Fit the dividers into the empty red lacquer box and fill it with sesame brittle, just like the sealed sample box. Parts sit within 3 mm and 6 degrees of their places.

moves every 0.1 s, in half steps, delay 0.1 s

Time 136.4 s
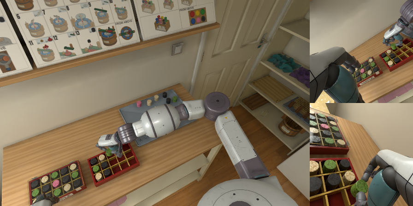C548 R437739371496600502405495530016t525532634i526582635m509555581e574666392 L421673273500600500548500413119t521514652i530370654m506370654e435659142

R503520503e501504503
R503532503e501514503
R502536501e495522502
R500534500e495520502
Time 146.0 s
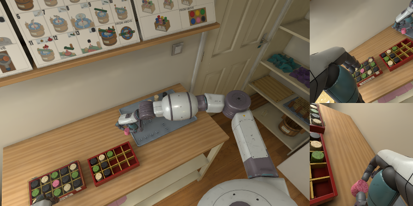C548 R459735400497600503405496530016t524532634i526582635m509555581e600668397 L421673273500600500548500413119t521514652i530370654m506370654e435659142

R461500395e447486492
R459498395e443488490
R461500395e441492490
R460500397e442488488
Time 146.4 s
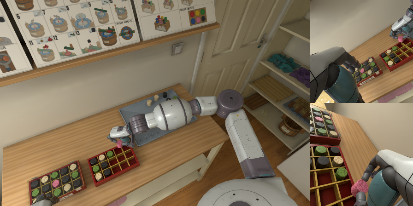C548 R450736379497600503405496530016t524532634i526582635m509555581e590665395 L421673273500600500548500413119t521514652i530370654m506370654e435659142

R466502409e443488486
R472510424e450500489
R482516455499500502500e468506493 Le501502498
R492518479
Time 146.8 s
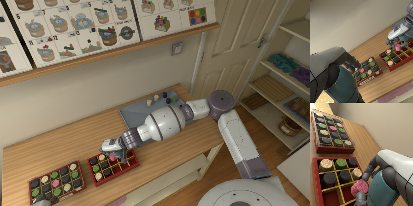C548 R443736361497600503405496530016t524532634i526582635m509555581e578663393 L421673273500600500548500413119t521514652i530370654m506370654e435659142

R501520494
hold
hold
hold
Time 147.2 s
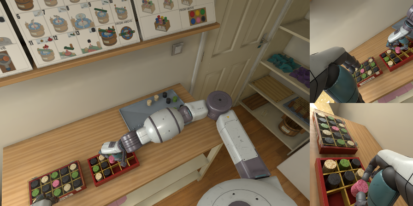C548 R443739360496600502405495530016t524532634i526582635m509555581e576665392 L421673273500600500548500413119t521514652i530370654m506370654e435659142

R502508501
R501520503
R501532503
R502538501
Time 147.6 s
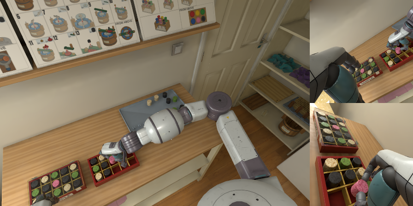C548 R443741360496600503405495530016t524532634i526582635m509555581e576666393 L421673273500600500548500413119t521514652i530370654m506370654e435659142

R501534498
R500522500
R500510500
hold
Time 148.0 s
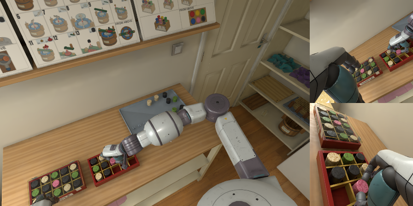C548 R443747360496600502405495530016t524533634i526582635m509555581e576670393 L421673273500600500548500413119t521514652i530370654m506370654e435659142

hold
Rt500501499i500498499
Rt501500500i500499500
Rt500499500i500501500
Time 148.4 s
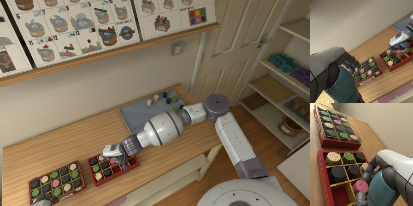C548 R443747360496600502405495530016t524533633i526582635m509555581e576671393 L421673273500600500548500413119t521514652i530370654m506370654e435659142

hold
Rt500498500i500501500
Rt500498500i500501500
R500494500t500494501i500505499m500500501
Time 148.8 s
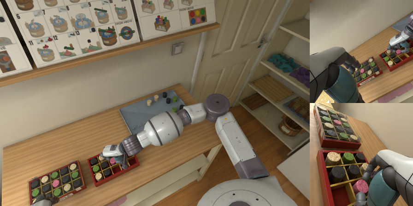C548 R443747360496600502405495530018t525531633i526584635m509555581e576671393 L421673273500600500548500413119t521514652i530370654m506370654e435659142

R500486500t500491500i499508499m500499506e501486498
R502476501t500493500i499507500m500499509e503476497
R507468505t500498499m500499509
R526464526m500500506
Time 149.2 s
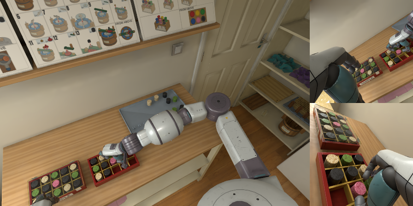C548 R443744360496600503405495530029t524523633i525591635m509554588e576668393 L421673273500600500548500413119t521514652i530370654m506370654e435659142

R547466551
R567478571m500501502e585488515 Le502500501
R577492579e590496513
R580498583e596502511 Le497506503
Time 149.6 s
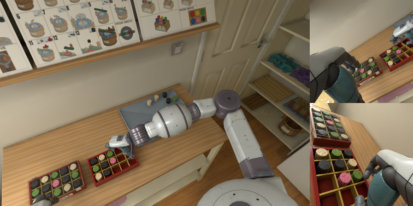C548 R454738371496600503405495530028t524524633i525592635m509554592e587665395 L421673273500600500548500413119t521514652i530370654m506370654e435659142

R579498585e597504507
R578504582e594506504
R577496584e588502499
R580500583e589510497
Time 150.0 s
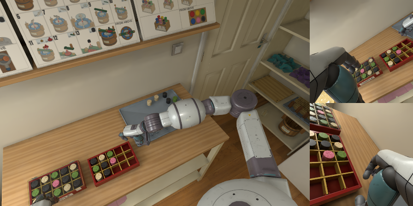C548 R470738388496600502405495530029t524524633i525592635m509555593e607666397 L421673273500600500548500413119t521514652i530370654m506370654e435659142

R581502584e586510494
R580500583e580510491
R578500582e575508489
R578498582
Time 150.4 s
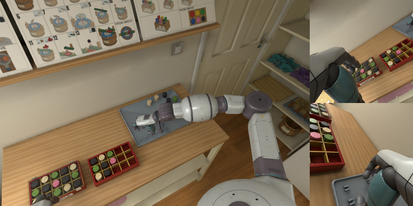C548 R487738405496600502405495530029t524524633i525592635m509555593e625668396 L421673273500600500548500413119t521514652i530370654m506370654e435660142

R580502583
R579498585e565514485
R580500583e557514485
R579498585e556512483
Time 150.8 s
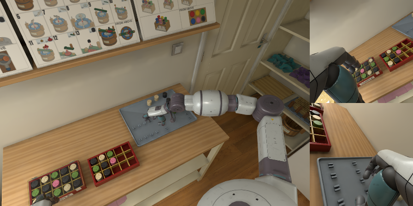C548 R503738421496600502405496530029t524524633i525592635m509555593e640671393 L421673273500600500548500413119t521514652i530370654m506370654e435660142

R580502583e548516486
R578500582501500498500e543516486
R578500582e539516486
R580500583e531516489
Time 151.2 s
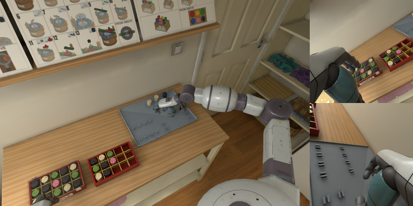C548 R519738438496600502404496529029t524524633i525592635m509555593e650674390 L421673273500600500548500413119t521514652i530370654m506370654e435659142

R578500582e529512489
R567512571
R552520556
R531528533
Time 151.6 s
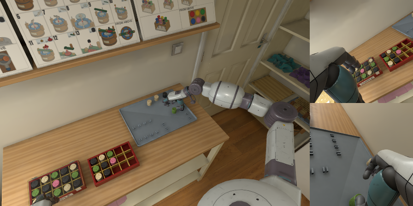C548 R534739453496600501404496529029t524524633i525592635m509555593e656677387 L421673273500600500548500413119t521514652i530370654m506370654e435659142

R513524515
R501516503
hold
hold
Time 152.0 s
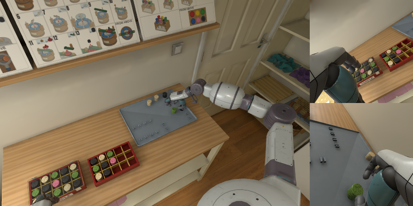C548 R537744456497600501404496529029t524524633i525592635m509555593e657680387 L421673273500600500548500413119t521514652i530370654m506370654e435659142

hold
R501512498t500503501i500496500
R500524496t500504501i500495500
R500530496t499505500i500495500
R501524498t500504500i501495500
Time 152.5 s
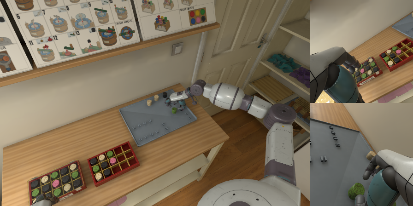C548 R537746456497600502404497529025t524526634i525589635m509555593e657681387 L421673273500600500548500413119t521514652i530370654m506370654e435659142

R502514501t500503500i501495500
Rt500502500i500495500e497492501
Rt500503500i500495500
Rt500499500i500499500
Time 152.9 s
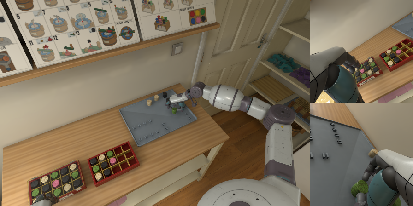C548 R537749456497600502404497529018t524530634i526583635m509555593e657681387 L421673273500600500548500413119t521514652i530370654m506370654e435659142

Rt500500499i500499499m500500499
Rt500502498i500498498m500499496
hold
Rt500504499i500496499m500500496
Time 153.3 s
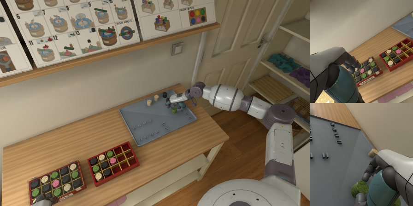C548 R537749456497600502404497529018t524530633i526582635m509555592e657681387 L421673273500600500548500413119t521514652i530370654m506370654e435659142

Rt500502500m500500496
R500498500t500502500m500500496
R500486500i501496499m500500496
R498470499m500500496
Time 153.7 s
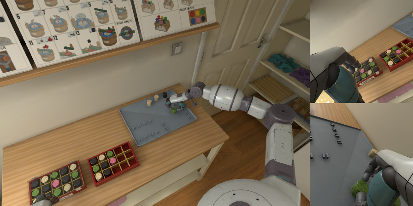C548 R537749456497600502404497529016t524532633i526582635m509554586e657681387 L421673273500600500548500413119t521514652i530370654m506370654e435659142

R492442492
R485426480m500501497
R464440454e496470500
R442472427e488472503
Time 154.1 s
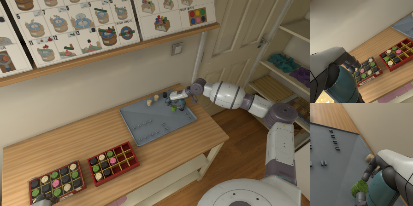C548 R535737453497600502405496530016t524532633i526582635m509555581e657677387 L421673273500600500548500413119t521514652i530370654m506370654e435659142

R428494414e479478508
R427498413e474484510
R427500412e469482511
R429500412e464484513
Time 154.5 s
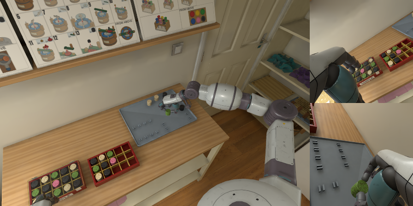C548 R523735439497600502405496530016t524532633i526582635m509555581e654674388 L421673273500600500548500413119t521514652i530370654m506370654e435659142

R429500412e457484514
R427500412e457484514
R427500412e452482514
R429498412e443482515
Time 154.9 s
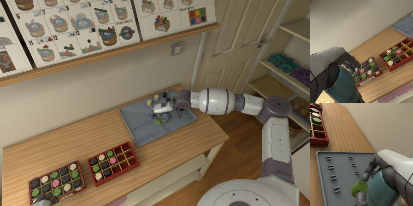C548 R508736421497600502405497530016t524532633i526582635m509555581e646670391 L421673273500600500548500413119t521514652i530370654m506370654e434660143

R429502412e439484515
R429500412e437486514
R429500412e429484513
R429500412499500502500e425486511
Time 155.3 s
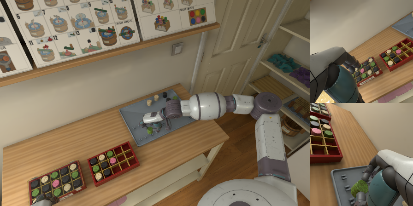C548 R493735403497600502405496530016t524532633i526582635m509555581e633666394 L421673273500600500548500413119t521514652i530370654m506370654e434659142

R429502412e422488509
R429500412e418492508
R427500412e411490505
R427500412e410490502
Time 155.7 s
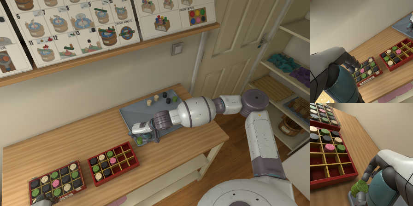C548 R478735385496600502405496530016t524532633i526582635m509555581e617664396 L421673273500600500548500413119t521514652i530370654m506370654e434659142

R429500412e407494499
R429498412e402496494
R429500412e402492490
R430500415
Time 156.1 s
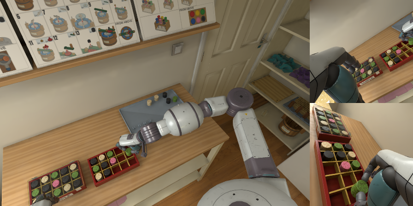C548 R463735367496600502405496530016t524532633i526582635m509555581e598662396 L421673273500600500548500413119t521514652i530370654m506370654e434659142

R440504423
R448506438
R469514460e454506491
R486520483e477508497
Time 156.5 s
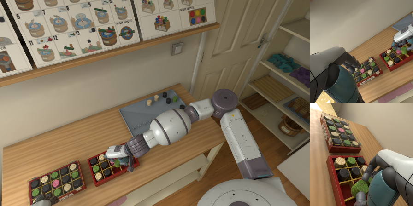C548 R450736352496600502405496530016t524532633i526582635m509555581e580662393 L421673273500600500548500413119t521514652i530370654m506370654e434659142

R497514497
hold
hold
hold
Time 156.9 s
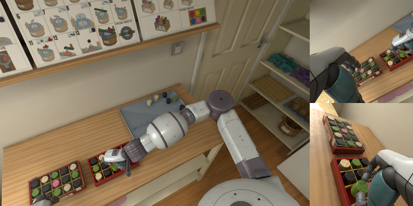C548 R448739349496600502405496530016t524532633i526582635m509555581e577663392 L421673273500600500548500413119t521514652i530370654m506370654e435658142

hold
hold
R502510501
R502520501
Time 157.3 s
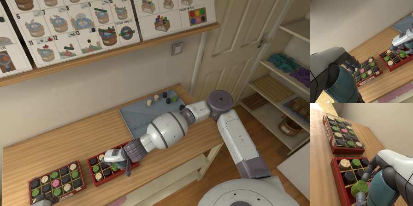C548 R448739349496600502405495530016t524532633i526582635m509555581e577663392 L421673273500600500548500413119t521514652i530370654m506370654e435658142

R500532500
R499536502
R499532502
R500522500e497510501
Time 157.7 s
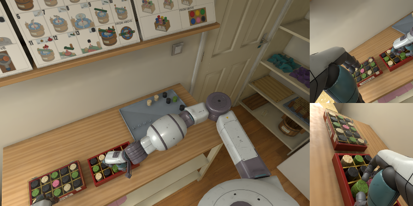C548 R448745350496600502405495530016t524532633i526582635m509555581e576667393 L421673273500600500548500413119t521514652i530370654m506370654e435658142

R501512498
hold
hold
hold
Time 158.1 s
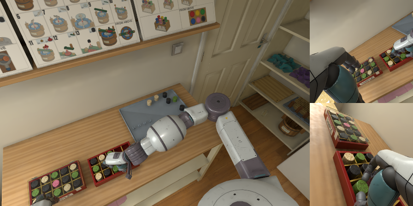C548 R448747350496600502405495530016t524533633i526582635m509555581e576669393 L421673273500600500548500413119t521514652i530370654m506370654e435659142

Ri500498499
Rt500500501i500499500
Rt500499500i500501500
hold
Rt500498500i500501500
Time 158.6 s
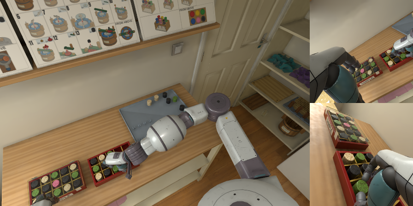C548 R448747350496600502405495530017t524532633i526583636m509555581e576669393 L421673273500600500548500413119t521514652i530370654m506370654e435659142

R500500500t500498500i500501500
R500494500t500493501i499505499m500500501
R500486500t500490500i499509499m500499506
R501474503t500493500i499507499m500500507
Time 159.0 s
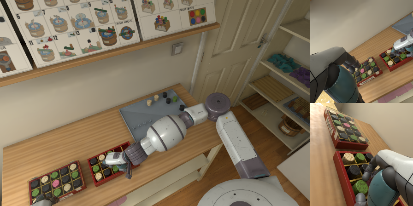C548 R448747350496600502405495530023t524528634i525587635m509555581e576669393 L421673273500600500548500413119t521514652i530370654m506370654e435659142

R506466507t500499500m500500508
R527464529t500502500m500500506e538470503
R550466557m500499505
R569478578m500500503
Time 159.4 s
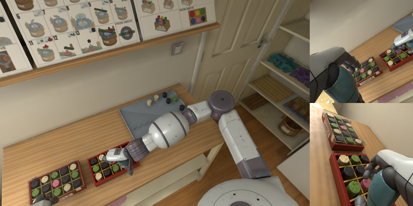C548 R452740353496600503405495530029t524524633i525592635m509555591e579665393 L421673273500600500548500413119t521514652i530370654m506370654e435659142

R578494586e603502514
R581500590e607500510
R579498589e603496504
R580500587
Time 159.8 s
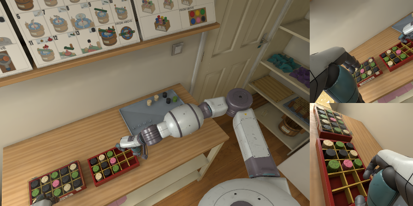C548 R468738371496600502405495530028t524524633i525592635m509555593e600663396 L421673273500600500548500413119t521514652i530370654m506370654e435658142

R579498589
R581502590e593508492
R578500591e588500488
R576500590
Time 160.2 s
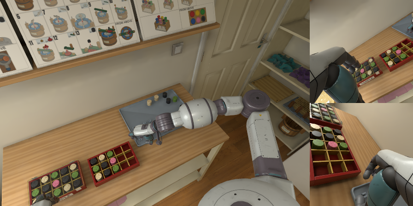C548 R484738389496600502405495530028t524524633i525592635m509555593e621665396 L421673273500600500548500413119t521514652i530370654m506370654e435658142

R577500588
R579500589e580512482
R579500589e572510481
R579500589e565510480
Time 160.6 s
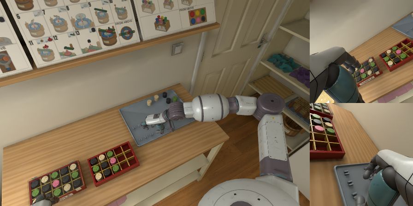C548 R500738407496600502405495530028t524524633i525592635m509555593e639667393 L421673273500600500548500413119t521514652i530370654m506370654e435658142

R579500589e561514481
R579500589e554518482
R578498591501500498500e549518482
R579500589e542516483
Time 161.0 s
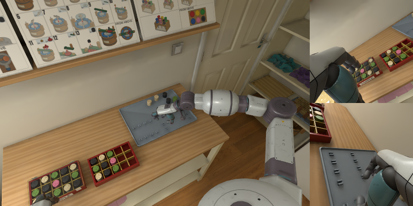C548 R517738425496600502405496529028t524524633i525592635m509555593e652670389 L421673273500600500548500413119t521514652i530370654m506370654e435658142

R579500589e537518486
R578498591e534516487
R579500589e527514488
R579502589e522512490
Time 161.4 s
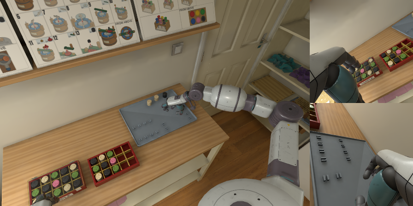C548 R533738443496600502404496529028t524524633i525592635m509555593e660674385 L421673273500600500548500413119t521514652i530370654m506370654e435658142

R578502586
R569510578
R555520563
R533528539
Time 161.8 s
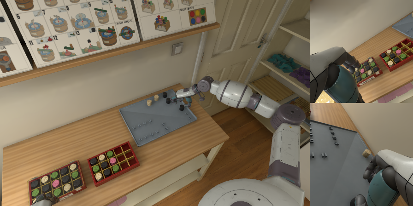C548 R549739459496600501404496529028t524524633i525592635m509555593e664677384 L421673273500600500548500413119t521514652i530370654m506370654e435658142

R514528517
R501516503
hold
hold
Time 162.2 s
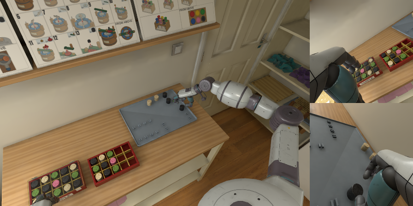C548 R552744463497600501404496529028t524524633i525592635m509555593e664680384 L421673273500600500548500413119t521514652i530370654m506370654e435658142

R500500500
R500502500t500502500i500499500e500494500
R501514498t500505500i500495501e500496500
R502524496t500505500
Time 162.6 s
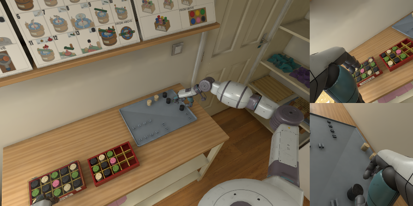C548 R552744463497600502404496529027t524525633i525592635m509555593e664680384 L421673273500600500548500413119t521514652i530370654m506370654e435659142

R501526498t500504500i501495500
R502524501t500503500i501495500
R500514500i501495500
Rt500502500i501495500
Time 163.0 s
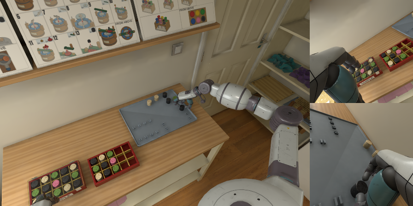C548 R552749462497600502404497529019t524530633i526585635m509555593e664681384 L421673273500600500548500413119t521514652i530370654m506370654e435659142

Rt500502500i501495500
Rt500499499i500499499
Rt500501499i500498499m500500497
Ri500498498m500499496
Rt500504499i500497499
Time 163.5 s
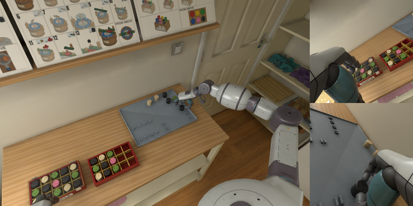C548 R552749462497600502404496529018t524530633i526582635m509555592e664681384 L421673273500600500548500413119t521514652i530370654m506370654e435659142

Ri500496499m500500496
Rm500500496
R500498500m500500496
R500484500m500500496
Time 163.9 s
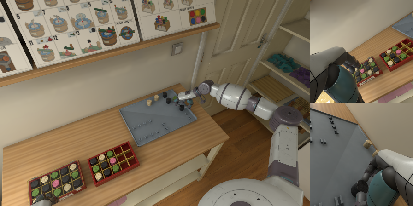C548 R552749462497600502404496529015t524532633i526582635m509554587e664681384 L421673273500600500548500413119t521514652i530370654m506370654e435659142

R498466499
R491438492m500500497
R477426479m500501497e496466500 Le501500498
R448442455e484466506
